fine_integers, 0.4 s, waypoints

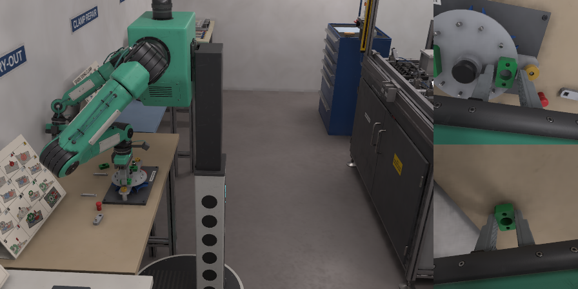R 645 -280 21, 5 34 -94, -99 15 0, 25. L 216 99 85, 0 0 -100, 2 100 0, 35. Base. Camera -230 1693 1009, 4 -90 -43, -100 -5 1
64499,-27996,2139,-18654,21677,3342,2531,21629,9882,8486,-260,-31368,-27,3522,0,0,0

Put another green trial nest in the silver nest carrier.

60693,-24619,6457,-19390,21101,3436,20,24624,9920,12281,899,-31354,1,3522,-5,-5,2
